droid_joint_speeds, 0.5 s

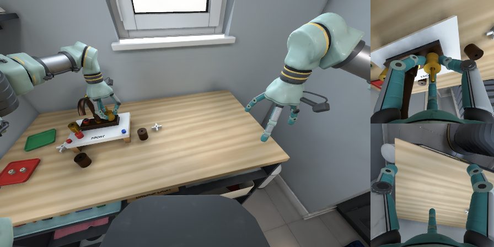R joints 105 54 -83 110 -123 133 100, 439 -282 202, 0 0 -100, 0 100 0, 142, tips 0 -82 147, 71 41 147, -71 41 147. L joints 107 36 -116 59 -102 110 -83, 590 343 118, -12 -1 -99, 40 -92 -4, 30, tips 0 23 146, 19 -12 145, -20 -11 146. Torso joints 310. Base. Camera 109 -1 510, 72 -1 -69, -1 -100 0

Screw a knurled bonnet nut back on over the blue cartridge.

[0.00, 0.00, 0.00, 0.00, 0.00, 0.00, 0.00, 0.00, 0.000, 0.000, 0.000, 0.000, 0.000, 0.000, 0.000, 0.000, 0.000, -0.01, 0.00, 0.01, -0.01, -0.01, 0.02, 0.36, 0.76, 0.000, 0.026, 0.008, 0.030, -0.017, 0.011, -0.030, -0.019, 0.014, 0.000, 0.000, 0.000, 0.000]
